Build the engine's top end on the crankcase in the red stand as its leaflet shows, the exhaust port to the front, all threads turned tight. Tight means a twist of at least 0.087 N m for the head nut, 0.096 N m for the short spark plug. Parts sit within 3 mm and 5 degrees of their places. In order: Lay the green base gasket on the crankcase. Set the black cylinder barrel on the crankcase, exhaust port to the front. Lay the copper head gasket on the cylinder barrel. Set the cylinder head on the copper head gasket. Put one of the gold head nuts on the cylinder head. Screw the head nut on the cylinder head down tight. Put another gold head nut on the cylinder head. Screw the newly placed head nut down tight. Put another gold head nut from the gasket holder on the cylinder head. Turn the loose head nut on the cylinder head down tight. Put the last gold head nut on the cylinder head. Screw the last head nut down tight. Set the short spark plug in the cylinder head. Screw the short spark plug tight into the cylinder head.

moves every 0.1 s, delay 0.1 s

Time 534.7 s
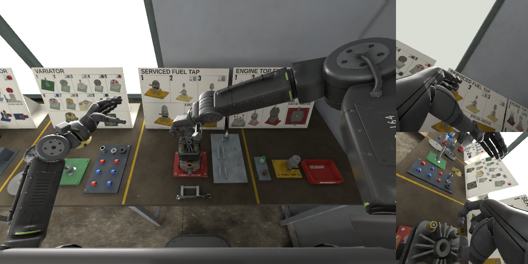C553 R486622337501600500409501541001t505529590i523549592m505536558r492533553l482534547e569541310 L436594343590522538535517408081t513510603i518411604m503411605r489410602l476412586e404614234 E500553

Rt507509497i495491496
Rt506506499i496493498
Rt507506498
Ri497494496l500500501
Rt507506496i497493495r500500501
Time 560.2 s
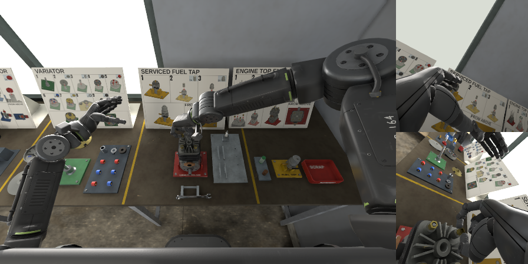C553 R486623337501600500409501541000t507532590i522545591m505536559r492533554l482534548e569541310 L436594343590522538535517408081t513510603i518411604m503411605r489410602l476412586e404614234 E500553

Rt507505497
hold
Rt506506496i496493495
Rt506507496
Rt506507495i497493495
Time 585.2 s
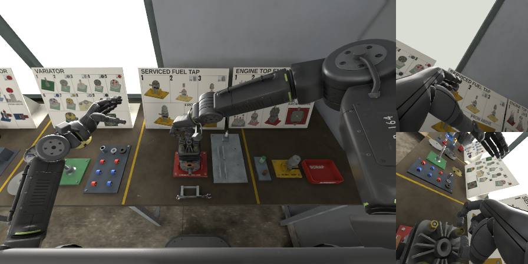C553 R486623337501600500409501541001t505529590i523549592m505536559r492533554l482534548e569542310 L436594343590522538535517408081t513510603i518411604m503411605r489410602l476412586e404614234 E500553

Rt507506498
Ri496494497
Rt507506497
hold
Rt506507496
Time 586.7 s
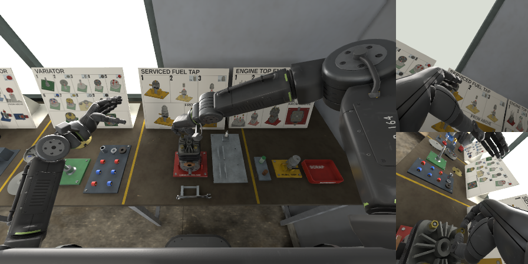C553 R486623337501600500409501541005t515526590i515552592m505536559r492533554l482534548e569542310 L436594343590522538535517408081t513510603i518411604m503411605r489410602l476412586e404614234 E500553

Rt491503500i508497500
Rt495504500i505496500
Rt501506499i500494499
Rt505508498i495491497
Rt506509497i494491496
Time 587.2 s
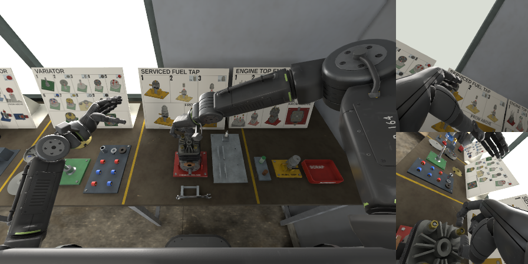C553 R486623337501600500409501541000t506530589i524548591m505536559r492533554l482534548e569542310 L436594343590522538535517408081t513510603i518411604m503411605r489410602l476412586e404614234 E500553

Rt506505498i496494497
Rt507506498
Rt507506497i498493496
hold
Rt506507496
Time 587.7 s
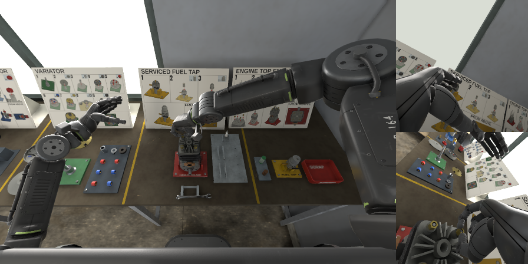C553 R486623337501600500409501541000t510531590i520547592m505536559r492533554l482534548e569542310 L436594343590522538535517408081t513510603i518411604m503411605r489410602l476412586e404614234 E500553

Ri497493496
Rt505507495i497492495
Rt505508495
Rt504508496i501492496
Rt501498500i500501500
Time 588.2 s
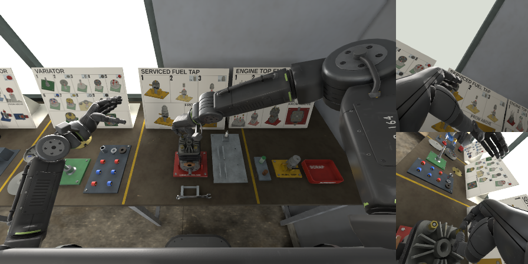C553 R486623337501600500409501541000t514530590i515548592m505536559r492533554l482534548e569542310 L436594343590522538535517408081t513510603i518411604m503411605r489410602l476412586e404614234 E500553

Rt501496500i499504500
Ri499504499
Rt497497500i503503499
Rt493500500i507500500
Rt490502500i509497500
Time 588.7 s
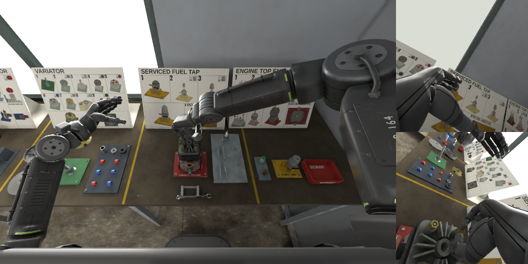C553 R486623337501600500409501541006t515526590i515552592m505536559r492533554l482534548e569542310 L436594343590522538535517408081t513510603i518411604m503411605r489410602l476412586e404614234 E500553

Rt493504500i506496500
Rt498505499i501495499
Rt504508498i497492497
Rt506509497i494491496
Rt507506498
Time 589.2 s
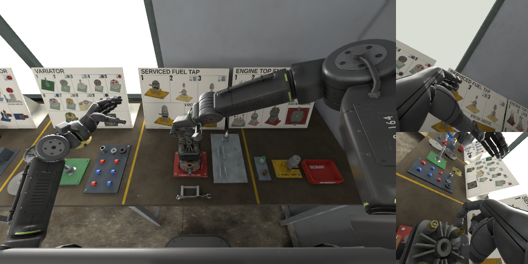C553 R486623337501600500409501541000t507532589i523546591m505536559r492533554l482534548e569542310 L436594343590522538535517408081t513510603i518411604m503411605r489410602l476412586e404614234 E500553

R501500499i496494497
hold
Rt505506497i498493496
Rt506507496
hold
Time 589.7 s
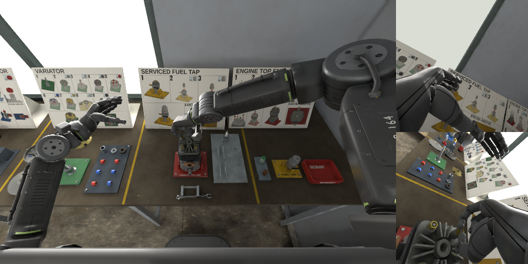C553 R486623337501600500409500541000t511531590i519547592m505536559r492533554l482534548e569542310 L436594343590522538535517408081t513510603i518411604m503411605r489410602l476412586e404614234 E500553

Rt505507496
Ri499492496
Rt504508496
Rt502499500i498500500
Rt502497499i498503499
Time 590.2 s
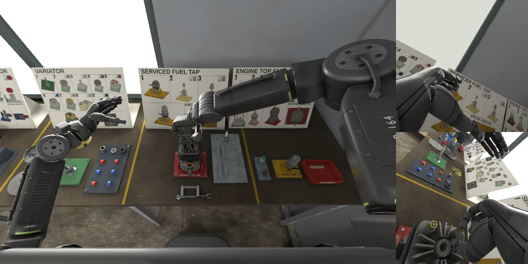C553 R486623337501600500409501541000t514530590i517548593m505536559r492533554l482534548e569542310 L436594343590522538535517408081t513510603i518411604m503411605r489410602l476412586e404614234 E500553

Rt502496499i499505499
Rt499497500i501503499
Rt494499500i505501500
Rt490501500i508498500
Rt491503500i508497500
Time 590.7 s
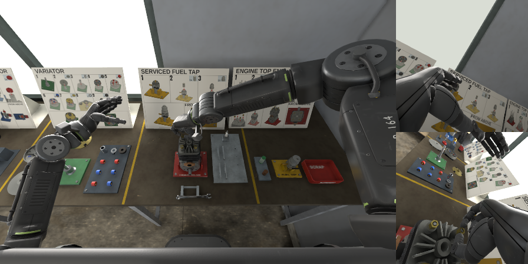C553 R486623337501600500409501541005t512527589i518552592m505536559r492533554l482534548e569542310 L436594343590522538535517408081t513510603i518411604m503411605r489410602l476412586e404614234 E500553

Rt495504500i503495500
Rt502506499i499493498
Rt506509498i495491497
Rt507509497i495491496
Rt507505499i496494497
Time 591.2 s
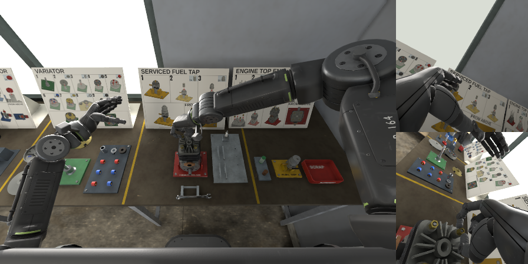C553 R486623337501600500409501541000t507532589i522545591m505536559r492533554l482534548e569542310 L436594343590522538535517408081t513510603i518411604m503411605r489410602l476412586e404614234 E500553

Rt507505498
Rt507505497i495494496
Rt507506496
Rt507507496
Ri499493495
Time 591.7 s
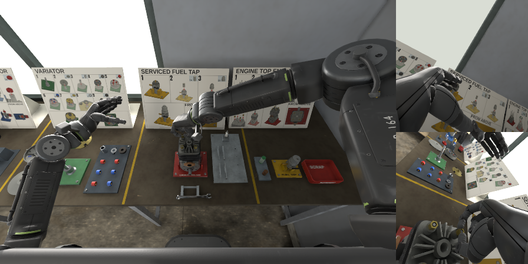C553 R486623337501600500409501541000t511530590i519547593m505536559r492533554l482534548e569542310 L436594343590522538535517408081t513510603i518411604m503411605r489410602l476412586e404614234 E500553

Rt505508496i499493495
hold
hold
Rt501504497i500495497
Rt501499499i500501499
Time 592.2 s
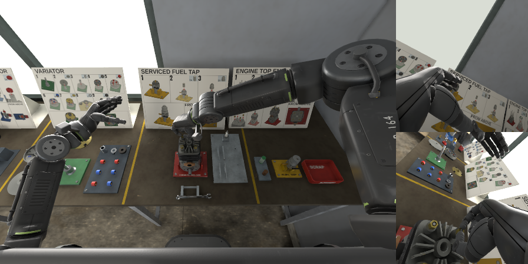C553 R486623337501600500409501541000t515530590i516548592m505536559r492533554l482534548e569542310 L436594343590522538535517408081t513510603i518411604m503411605r489410602l476412586e404614234 E500553

Rt501496500i499504500
hold
hold
Ri500501500
Rt499499500
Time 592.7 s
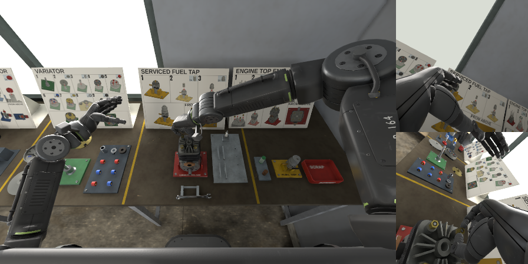C553 R486623337501600500409501541006t515526590i515553592m505536559r492533554l482534548e569542310 L436594343590522538535517408081t513510603i518411604m503411605r489410602l476412586e404614234 E500553

Rt499500500
Rm500500501l500500501
Rt500499501i500501500m500500502r499501501l500499502
Rt500499501
Rt500504501i501495500m500500502
hold
Rt500505500i501494500
Ri500499500
Rt500499499i500498498
Rt500502498i500495497m500500499r500500499l500500498
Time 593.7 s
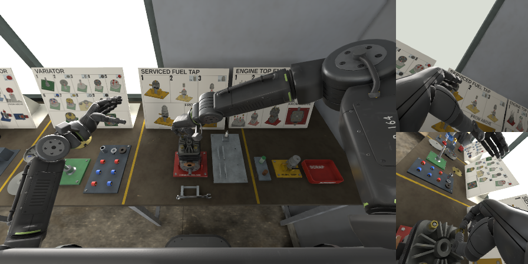C553 R486623337501600500409501541001t515529591i516549592m505536562r491534555l482533550e569542310 L436594343590522538535517408081t513510603i518411604m503411605r489410602l476412586e404614234 E500553

Rt501505497i501493496m500500497r500500497l501500498
hold
Rt500506497i501493497m500500497r500500498l501500498
Rm500500497r500500498
Rr500500498l500500498
Rm500500497r500500498l500500498
Rr500500498
Rm500500497r500500498l500501498
